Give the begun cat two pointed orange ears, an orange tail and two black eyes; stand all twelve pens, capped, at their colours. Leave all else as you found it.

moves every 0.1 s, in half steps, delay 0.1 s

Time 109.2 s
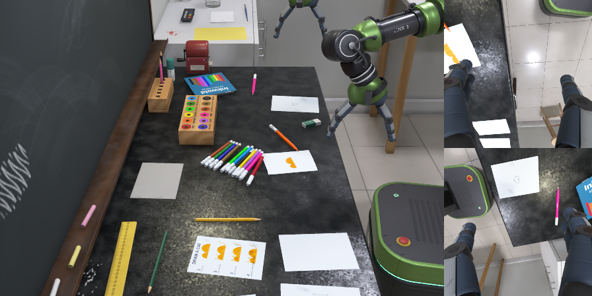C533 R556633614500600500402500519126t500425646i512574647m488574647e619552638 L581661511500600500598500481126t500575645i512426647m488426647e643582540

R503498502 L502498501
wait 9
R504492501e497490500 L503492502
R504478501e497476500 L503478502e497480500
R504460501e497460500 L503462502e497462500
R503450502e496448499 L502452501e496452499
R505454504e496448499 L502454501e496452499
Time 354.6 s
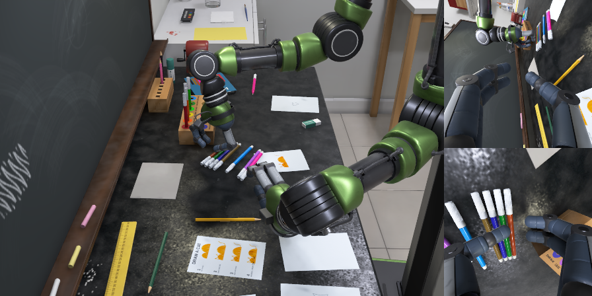C533 R487681527480597513419476554019t500481629i512517631m488518631e568611546 L513648444467515593512599489021t500520646i512481647m488482646e595618450

hold
R500510500
R500520500500502500500
R500522500
R501516498
R499508494
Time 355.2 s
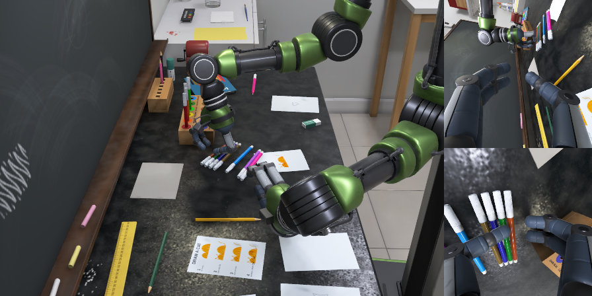C533 R487683526480597514420476555019t500481629i512517631m488518631e567611545 L513648444467515593512599489021t500520646i512481647m488482646e595618450

R494504488
R483502475t500498501
R477502463t500497502
R472502457
R474502458t500497502
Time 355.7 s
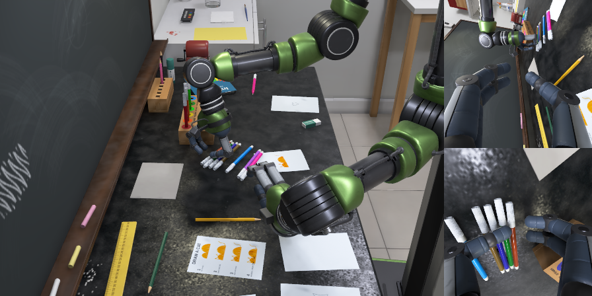C533 R484684523480597514420476555018t500483628i512517631m488518631e564609544 L513648444467515593512599489021t500520646i512481647m488482646e595618450

R479502467t500496503
R488500479
R495494489498500499500t500496503
R500486493497500498500t500496503
R502488491493500492500t500496502
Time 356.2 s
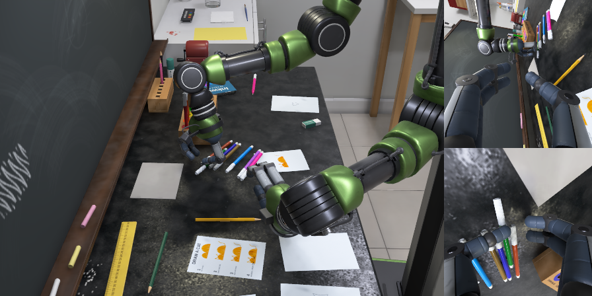C533 R480684516481597513420477555019t500481630i512517631m488518631e558606540 L513648444467515593512599489021t500520646i512481647m488482646e595618450

R501492486489500485500t500499500
R501500478485500477500t500502499
R501502476481500471500t500503498
R502504477482500474500
R501502481484500478500
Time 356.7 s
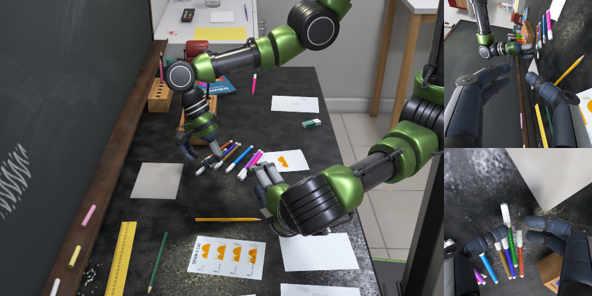C533 R480683512494600505417492556021t500480630i512517631m488518631e549600539 L513648444467515593512599489021t500520646i512481647m488482646e595618450

R505500486489500485500
R504498491491500488500
hold
hold
hold
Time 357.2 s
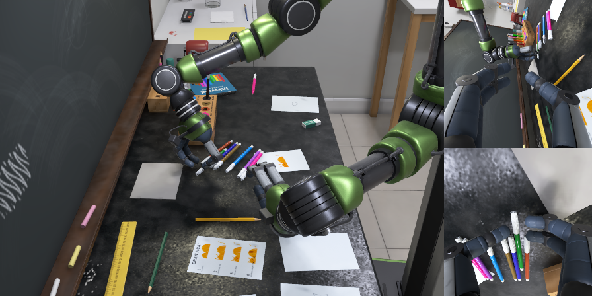C533 R481683509506600496417507556020t500481629i512517631m488518631e539591538 L513648444467515593512599489021t500520646i512481647m488482646e595618450

hold
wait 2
Re503510502 L502504501
R502498501e510524503 L502512501e498514499
Re512534504 L502518501e498520499
R502498501e510530503 L502518501e498520499
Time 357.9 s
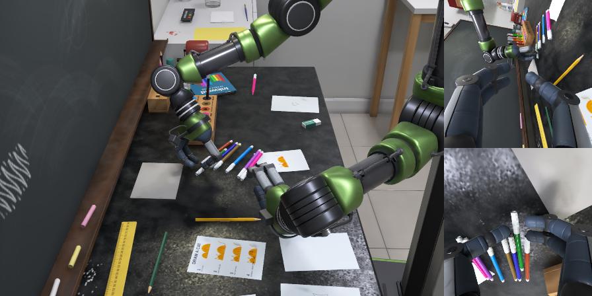C533 R481683509506600496417507556020t500481629i512517631m488518631e539593538 L513649444467515593512599489021t500520646i512481647m488482646e595619450

Re506518502
hold
hold
hold
R504512501498498499500
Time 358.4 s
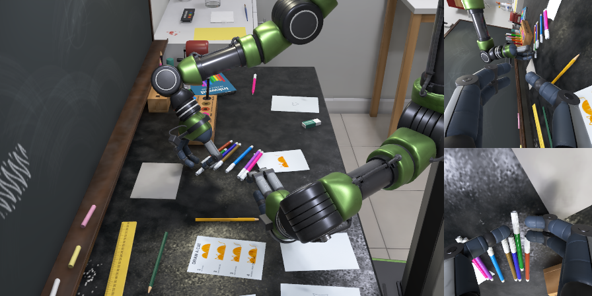C533 R481683509506600496417507556020t500481629i512517631m488518631e541597539 L513651444467515593512599489021t500520646i512481647m488482646e595622450

R507524498496496495500
R508526499
R506516499
hold
R506506502i500502501m500501501
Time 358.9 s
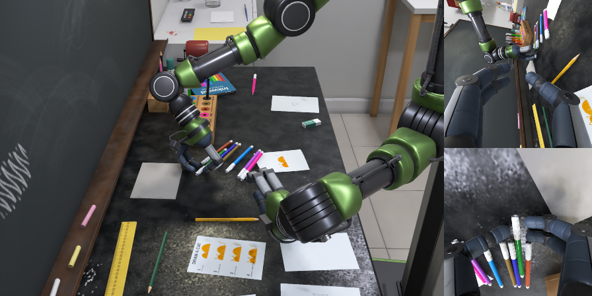C533 R481687508508600495417510554019t500481629i512517630m488517630e536592538 L513651444467515593512599489021t500520646i512481647m488482646e595622450

hold
Rm500502502
Ri500503502
Rt500504500i500498502m500498502
Rt500505500i500497502m500497502
hold
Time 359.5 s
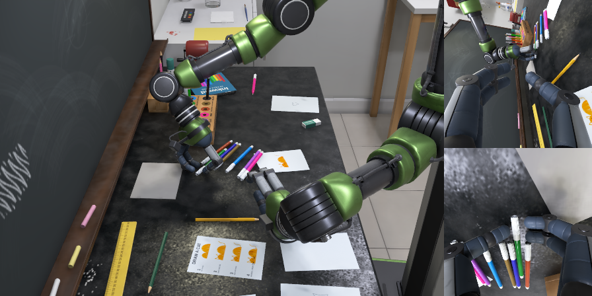C533 R481687508508600495417510554018t500481629i512516629m488517629e535591538 L513651444467515593512599489021t500520646i512481647m488482646e595622450

Rt500505500i500496501m500496501
Rt500505500i500496501m500496501
Rt500505500i500496501m500496501
Rt500502500i500496501m500496501
Ri500501500m500501500
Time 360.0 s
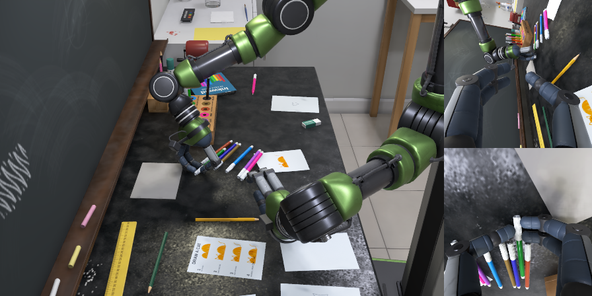C533 R481687508508600495417510554006t500488629i512511630m488511630e535591537 L513651444467515593512599489021t500520646i512481647m488482646e595622450

Rt500502498i500499499m500499499
Rt500503498
Ri500498500m500498500
hold
hold
R506494502499502504500
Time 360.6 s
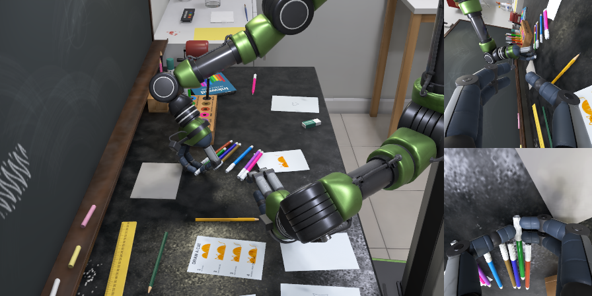C533 R481687508508600495417510554005t500489628i512510629m488511629e535591537 L513651444467515593512599489021t500520646i512481647m488482646e595622450

R506480502498502509500
R508460503495504516500
R508438503493506522500i500498499
R510422510490510530500m500498499
R509408519486512537500
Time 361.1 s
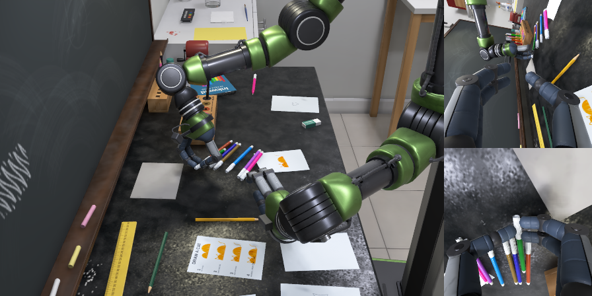C533 R481682508500600492417504556004t500489628i512511630m488511630e548603541 L513651444467515593512599489021t500520646i512481647m488482646e595622450

R506410536478512541500
R505418554470512540500
R504430570465512541500
R502438581463512540500t500502500
R502442588463514540500
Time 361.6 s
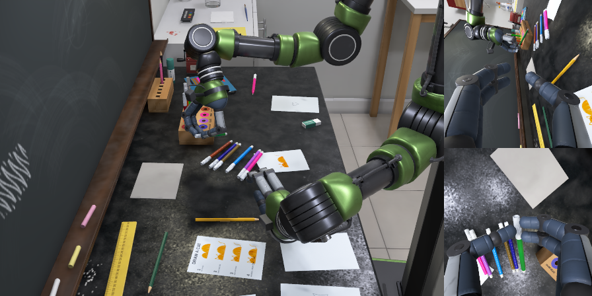C533 R481663516470593477424491564004t500489628i512510630m488511630e570616549 L513651444467515593512599489021t500520646i512481647m488482646e595622450

R501444593463514540500
R501446597463516540500i500497499m500497499
R501448600465516541500t500503499
R500452602466518540500
R499456603468520541500
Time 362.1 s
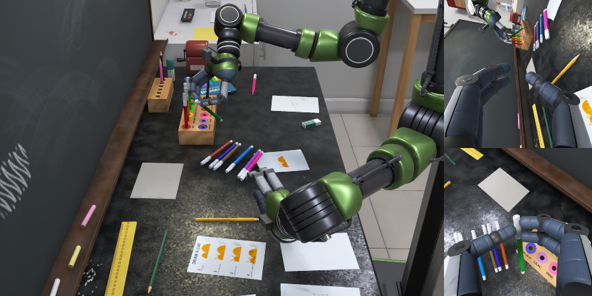C533 R480651536441570459434489575004t500489629i512510630m488510630e586620556 L513651444467515593512599489021t500520646i512481647m488482646e595622450

R498462605468522541500
R499468606468522541500
R499472606469524539500
R499478606470526538500
R496486606472528539500
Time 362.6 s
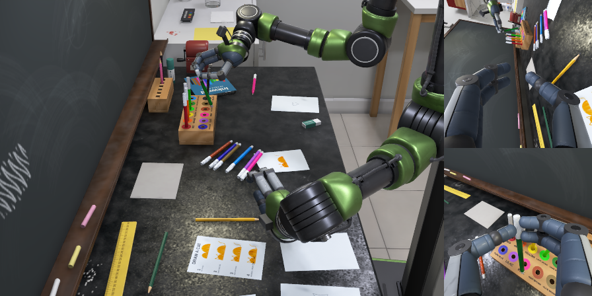C533 R479642559418537456450492586003t500490629i512510630m488510630e592621559 L513651444467515593512599489021t500520646i512481647m488482646e595622450

R493492604473528537500
R480506585479522529500
R466518557486516519500
R462524529493508510500
R467522511496504505500
